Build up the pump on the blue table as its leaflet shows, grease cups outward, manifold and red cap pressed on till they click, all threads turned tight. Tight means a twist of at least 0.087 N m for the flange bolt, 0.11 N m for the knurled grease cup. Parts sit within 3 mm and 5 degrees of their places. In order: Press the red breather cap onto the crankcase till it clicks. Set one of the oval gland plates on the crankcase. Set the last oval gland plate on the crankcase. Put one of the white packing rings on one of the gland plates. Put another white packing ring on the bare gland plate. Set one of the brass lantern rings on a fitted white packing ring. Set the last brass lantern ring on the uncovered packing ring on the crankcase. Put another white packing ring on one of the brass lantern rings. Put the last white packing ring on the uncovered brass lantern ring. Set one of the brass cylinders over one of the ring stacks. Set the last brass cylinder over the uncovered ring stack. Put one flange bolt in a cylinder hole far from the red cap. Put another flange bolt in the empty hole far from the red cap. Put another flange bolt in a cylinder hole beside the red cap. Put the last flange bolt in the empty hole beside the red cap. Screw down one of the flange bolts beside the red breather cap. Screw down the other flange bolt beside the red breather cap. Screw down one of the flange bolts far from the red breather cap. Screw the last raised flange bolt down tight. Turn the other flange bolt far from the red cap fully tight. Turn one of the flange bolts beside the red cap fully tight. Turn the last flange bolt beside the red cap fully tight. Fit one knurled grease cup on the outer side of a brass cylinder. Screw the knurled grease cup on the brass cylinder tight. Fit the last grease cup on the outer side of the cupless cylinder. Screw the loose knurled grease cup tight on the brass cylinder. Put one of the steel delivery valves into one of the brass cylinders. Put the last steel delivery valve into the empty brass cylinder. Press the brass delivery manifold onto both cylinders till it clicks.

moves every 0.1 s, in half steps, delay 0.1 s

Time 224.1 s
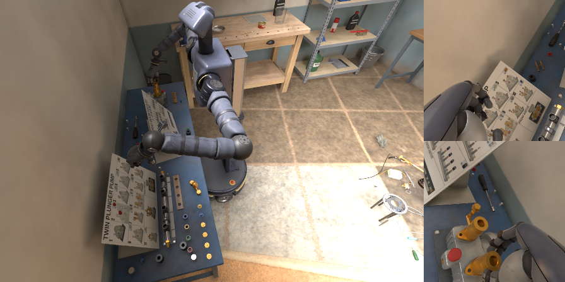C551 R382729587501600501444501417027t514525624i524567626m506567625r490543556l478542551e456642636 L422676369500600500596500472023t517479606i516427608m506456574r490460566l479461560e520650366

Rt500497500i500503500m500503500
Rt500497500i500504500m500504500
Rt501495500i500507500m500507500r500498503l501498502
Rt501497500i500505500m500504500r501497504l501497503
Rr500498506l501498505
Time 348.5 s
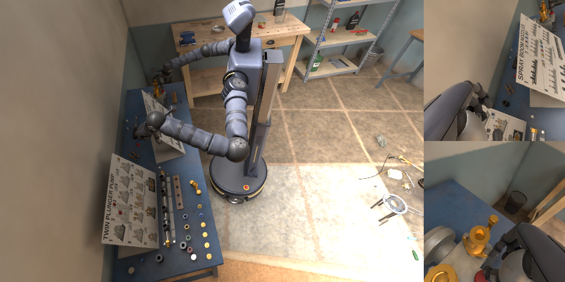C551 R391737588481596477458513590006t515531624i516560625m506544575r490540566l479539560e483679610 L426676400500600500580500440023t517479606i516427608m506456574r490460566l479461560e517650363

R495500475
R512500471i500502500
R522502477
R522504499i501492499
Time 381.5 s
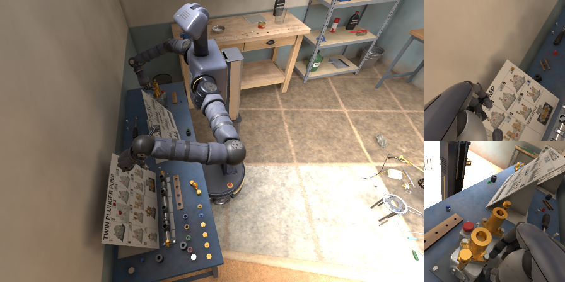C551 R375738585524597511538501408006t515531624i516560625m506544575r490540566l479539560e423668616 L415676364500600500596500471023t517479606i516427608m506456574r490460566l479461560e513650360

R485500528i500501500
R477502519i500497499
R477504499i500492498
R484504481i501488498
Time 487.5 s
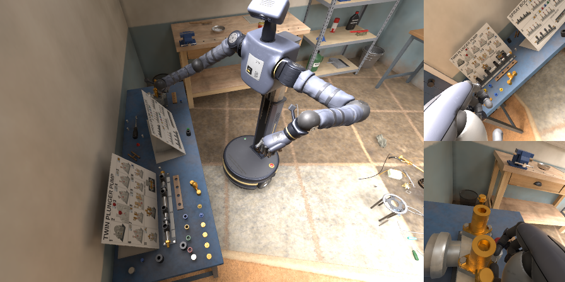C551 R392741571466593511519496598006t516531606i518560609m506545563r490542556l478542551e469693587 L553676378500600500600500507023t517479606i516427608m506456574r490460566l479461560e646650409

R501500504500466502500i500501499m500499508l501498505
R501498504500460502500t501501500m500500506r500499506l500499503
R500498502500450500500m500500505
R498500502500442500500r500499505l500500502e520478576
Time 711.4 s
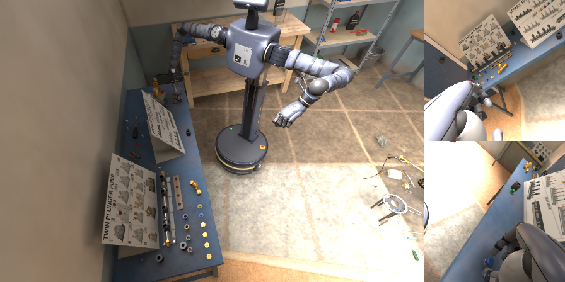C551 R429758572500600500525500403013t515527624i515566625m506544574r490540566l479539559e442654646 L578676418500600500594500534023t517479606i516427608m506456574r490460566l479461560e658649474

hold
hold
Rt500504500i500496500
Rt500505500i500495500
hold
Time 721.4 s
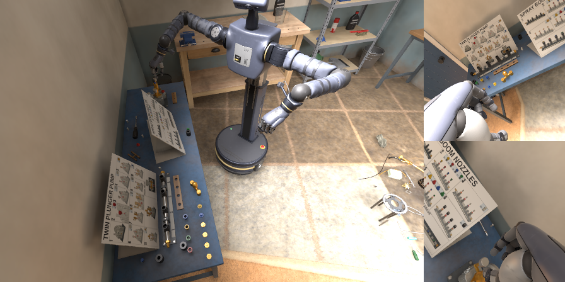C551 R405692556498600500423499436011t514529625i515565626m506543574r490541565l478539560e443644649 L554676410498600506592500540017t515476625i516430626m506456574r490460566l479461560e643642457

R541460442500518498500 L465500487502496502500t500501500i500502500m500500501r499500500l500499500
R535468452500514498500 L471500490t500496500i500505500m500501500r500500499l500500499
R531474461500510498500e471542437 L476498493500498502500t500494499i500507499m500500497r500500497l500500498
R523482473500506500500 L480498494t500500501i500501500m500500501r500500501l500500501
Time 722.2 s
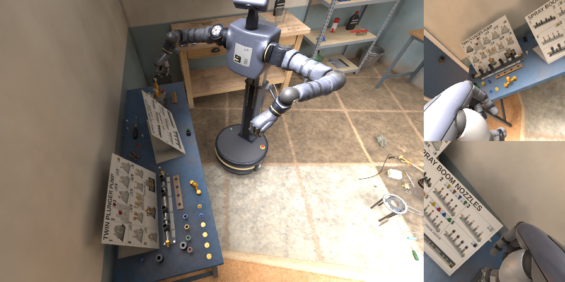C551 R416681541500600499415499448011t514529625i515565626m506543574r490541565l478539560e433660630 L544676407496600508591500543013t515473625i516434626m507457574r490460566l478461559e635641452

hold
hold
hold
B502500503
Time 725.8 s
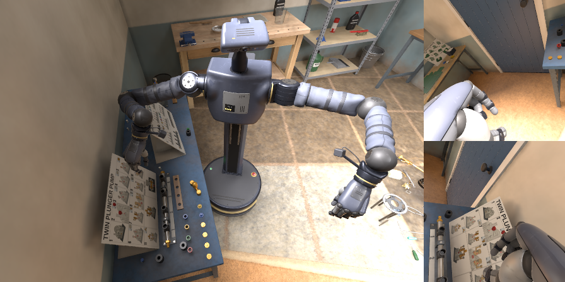C551 R414681370500600499448499414011t514529625i515565626m506543574r490541565l478539560e387660458 L589676312493600505560500580012t515473624i515434625m507457575r490460566l478461559e649641394

B520499413
B520499410
B521499410
R498500502 B521499409
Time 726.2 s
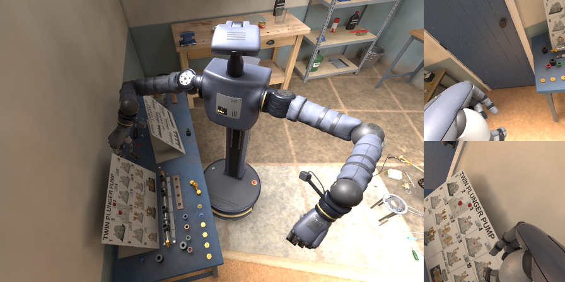C551 R391681392500600499430499429011t514529625i515565626m506543574r490541565l478539560e386660484 L548676293495600507577500563012t515473624i515434625m507457575r490460566l478461559e626641360

B520499409
B520499411
B520499415
B519499419
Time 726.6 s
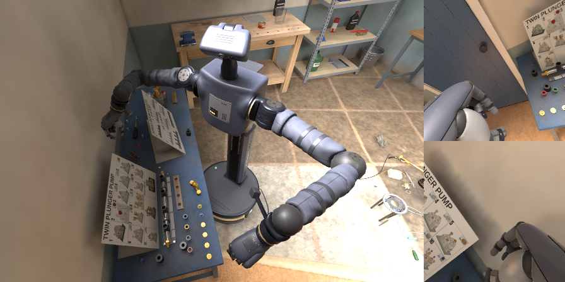C551 R374681419500600499415499448011t514529625i515565626m506543574r490541565l478539560e392660509 L503676286496600508590500543012t515473624i515434625m507457575r490460566l478461559e594641331

B517499424
B516499430
B514499438
R502498500 B512499447
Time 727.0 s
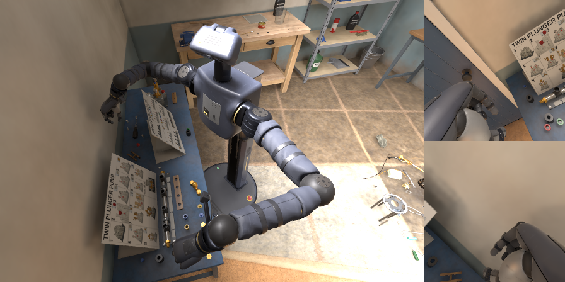C551 R366681444500600499406499466011t514529625i515565626m506543574r490541565l478539560e401660529 L466676288498600508597500525012t515473624i515434625m507457575r490460566l478461559e565641315

B510499456
L504500499 B509500465
R502500498 B506500475
L504500499 B504500486
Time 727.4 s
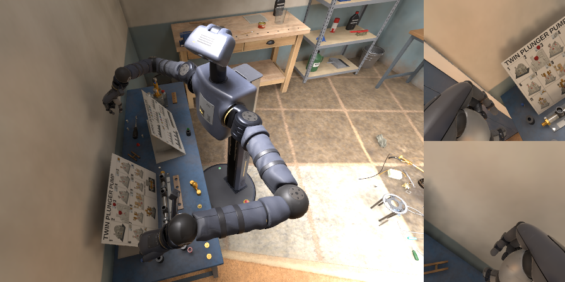C551 R364681458500600499403499476011t514529625i515565626m506543574r490541565l478539560e407660538 L447676292499600508599500514012t515473624i515434625m507457575r490460566l478461559e548641308

R502500498 L506498499
L506498499
hold
R502498500
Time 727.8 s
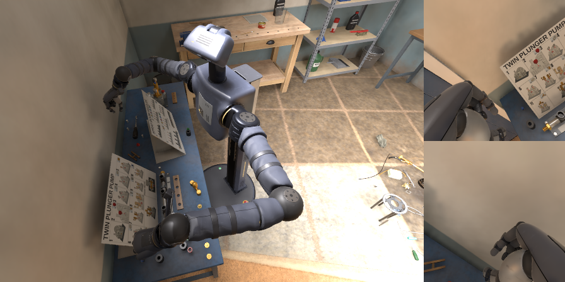C551 R364681458499600499403499477011t514529625i515565626m506543574r490541565l478539560e407661538 L445676292499600508599500513012t515473624i515434625m507457575r490460566l478461559e546641308

hold
hold
hold
hold
L492516500
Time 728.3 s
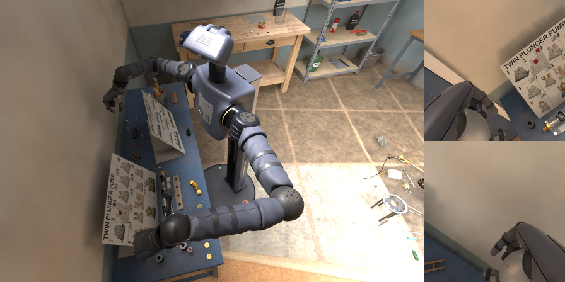C551 R364681458499600499403499477011t514529625i515565626m506543574r490541565l478539560e407661538 L446676292499600508599500513012t515473624i515434625m507457575r490460566l478461559e547641308

L481536498502498500500
L466568495504496499500
L454594493504496501500
L447612492502494502500
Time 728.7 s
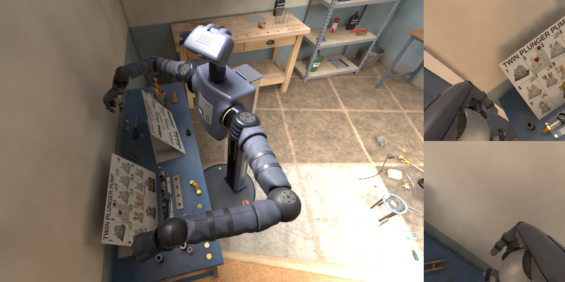C551 R364681458499600499403499477011t514529625i515565626m506543574r490541565l478539560e407661538 L441686291499599510599499515012t515473624i515434625m507457575r490460566l478461559e541643306

L447618492502494502500
L445622493504494501500e437526493
L445622493505494503500e432532496
L445618493503494504500e431540500
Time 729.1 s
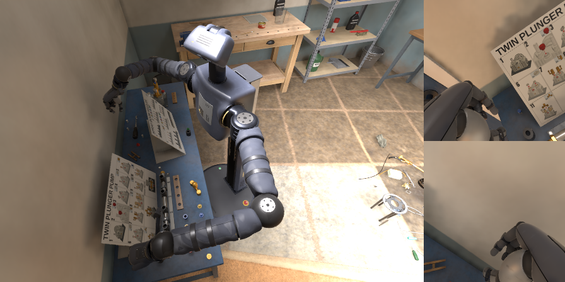C551 R364681458499600500403499477011t514529625i515565626m506543574r490541565l478539560e407661538 L429711290498599514598499519012t515473624i515434625m507457575r490460566l478461559e528649305

L449614492502494502500
L454602493502494502500
L460592494502494502500
L468576494
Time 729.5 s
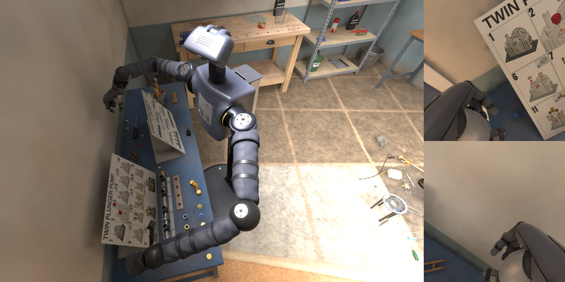C551 R364681458499600500403499477011t514529625i515565626m506543574r490541565l478539560e407661538 L419735289497599516597499523012t515473624i515434625m507457575r490460566l478461559e514660307

L477560497500498502500
L485544499500498502500
L494530499
L498514498
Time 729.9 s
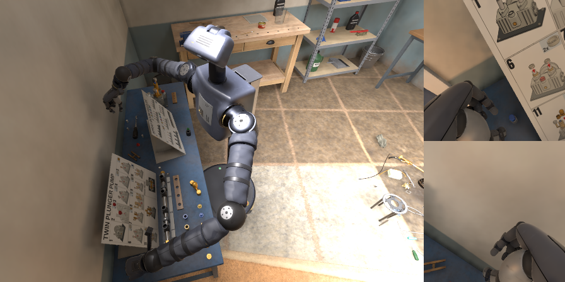C551 R364681458499600500403499477011t514529625i515565626m506543574r490541565l478539560e407661538 L414747288496598517597500524012t515473624i515434625m507457575r490460566l478461559e508667310

hold
L502500500
hold
L498502502
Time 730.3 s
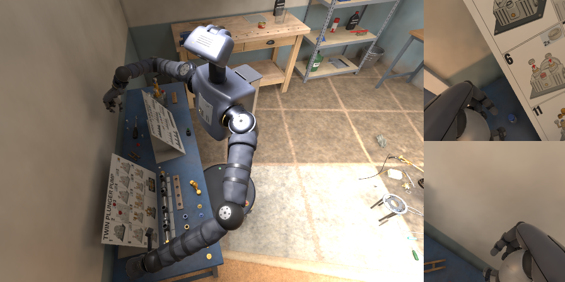C551 R364681458499600500403499477011t514529625i515565626m506543574r490541565l478539560e407661538 L414748288496598517597500524012t515473624i515434625m507457575r490460566l478461559e508668310

L490510510
L482522520
L484534520e476512511
L488540513
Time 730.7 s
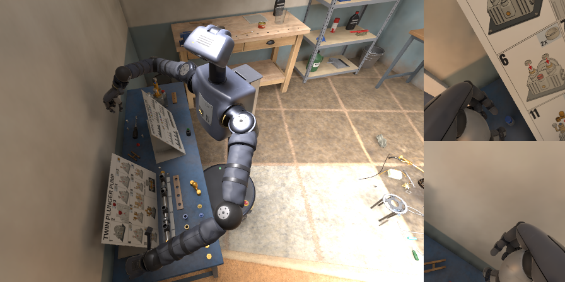C551 R364681458499600500403499477011t514529625i515565626m506543574r490541565l478539560e407661538 L412751291496598517597500524012t515473624i515434625m507457575r490460566l478461559e504670311

L493534506
L498526502
L500514500
hold
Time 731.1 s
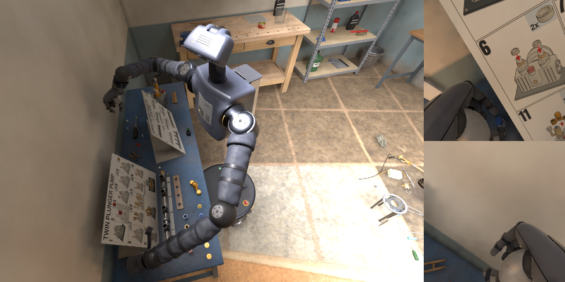C551 R364681458499600500403499477011t514529625i515565626m506543574r490541565l478539560e407661538 L411758292496598517597500524012t515473624i515434625m507457575r490460566l478461559e502674313

hold
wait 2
Lt500495500i500504500
Lt500494500
Li501505500
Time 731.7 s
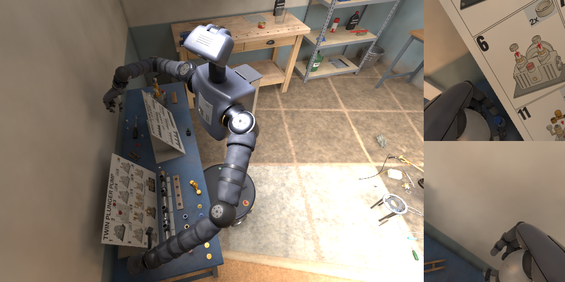C551 R364681458499600500403499477011t514529625i515565626m506543574r490541565l478539560e407661538 L411758292496598517597500524009t515471625i515436625m507457575r490460566l478461559e502674313

Lt500495500i501505500
Lt500495500i501505500
Li500505500
Lt500497499i500504499m500500499
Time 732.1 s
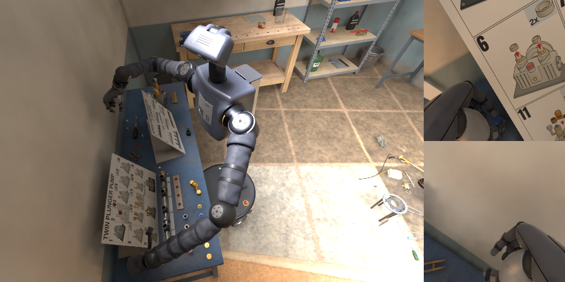C551 R364681458499600499403499477011t514529625i515565626m506543574r490541565l478539560e407661538 L411758292496598517597500524002t515466625i516440626m507457575r490460566l478461559e502674313

Lt501492497i501508497m500500497r500500497l501500498
Lt501490496i502509496
Lt501488496i502510496m500500497r500500497l501499497
Lm500500497r500500497
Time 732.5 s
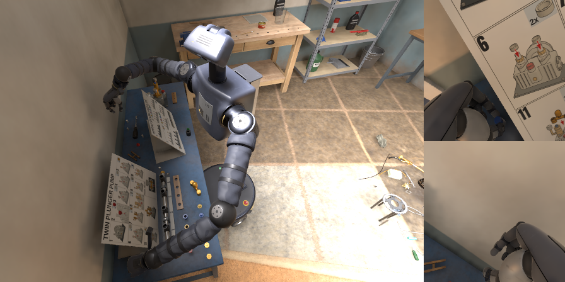C551 R364681458499600500403499477011t514529625i515565626m506543574r490541565l478539560e407661538 L411758292496598517597500524001t515465624i516441625m507457572r490460563l479461558e502674313

Li501511497m500500497l501500498
Lm500500497r500500497l500500498
L500496500
L500482500m500500497r500499497l500500498
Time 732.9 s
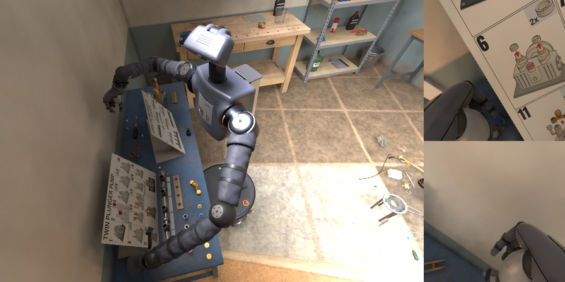C551 R364681458499600500403499477011t514529625i515565626m506543574r490541565l478539560e407661538 L411758292496598517597500524001t515465624i516441626m507456568r490460560l479460555e502673313

L500466500
L502462500m500500497r500499498l500499498
L502470500
L500484500m500499497r500499498l500499498
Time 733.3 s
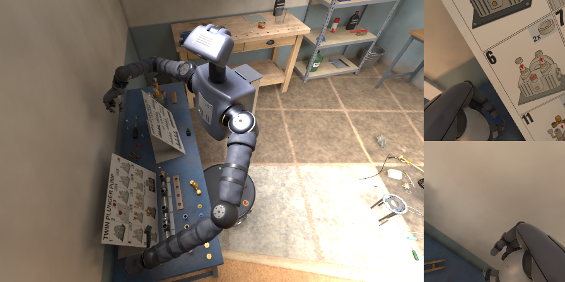C551 R364681458499600499403499477011t514529625i515565626m506543574r490541565l478539560e407661538 L411752292496598517597500524001t515465624i516441626m507456565r490459558l479460553e504669311

hold
L500500502
Lr499498499l500499499
L500496500
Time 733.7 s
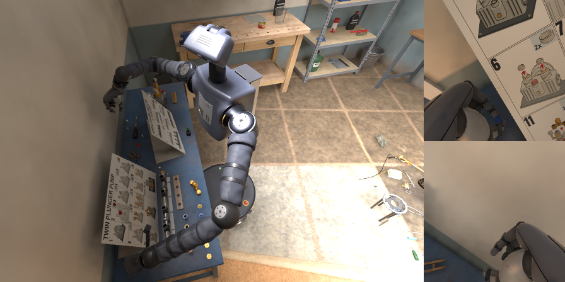C551 R364681458499600500403499477011t514529625i515565626m506543574r490541565l478539560e407661538 L411750292496598517597500524001t515465624i516441626m507455563r490458556l478459551e504669311

L500480500
L500458500
L500428500e515452485
L500404500e521440483
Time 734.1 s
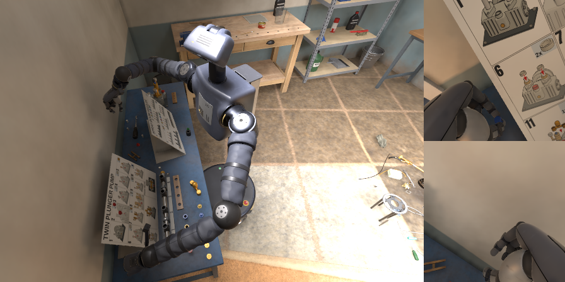C551 R364681458499600500403499477011t514529625i515565626m506543574r490541565l478539560e407661538 L411745292496598517597500524001t515465624i516441626m507455563r490457555l478458551e507663309

L500386500e525436485
L503382504500498500500e526438487
L505378513500496500500
L509380525502492500500
